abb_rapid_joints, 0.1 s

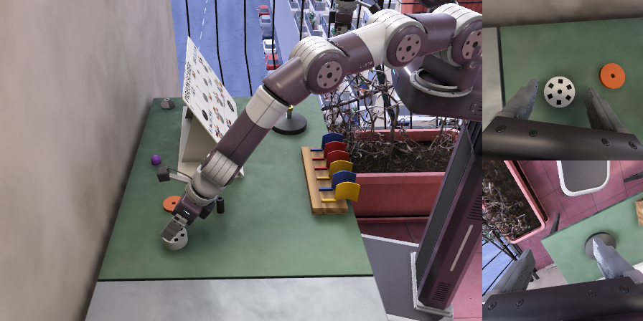R joints 7 8 27 131 0 14 -7, 300 -219 241, 0 0 -100, 0 100 0, 94. L joints 36 85 3 53 57 23 92, 602 489 66, 54 -2 -84, -3 -100 0, 76. Torso joints 830. Base. Camera 261 1124 781, 21 -76 -61, -97 -26 -1
T_ROB_R: MoveAbsJ [7.4,8.3,26.7,131.3,-0.3,13.7,-7.1], vmax, fine, tool0;
T_ROB_R: g_MoveTo 94.0;
T_ROB_L: MoveAbsJ [35.9,84.5,2.6,52.9,57.4,23.1,91.8], vmax, fine, tool0;
T_ROB_L: g_MoveTo 76.0;
Set_torso [829.6];
Set_base [0.0,0.0,0.0];

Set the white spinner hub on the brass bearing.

T_ROB_L: MoveAbsJ [35.7,92.2,-0.7,46.4,53.2,24.3,96.5], vmax, fine, tool0;
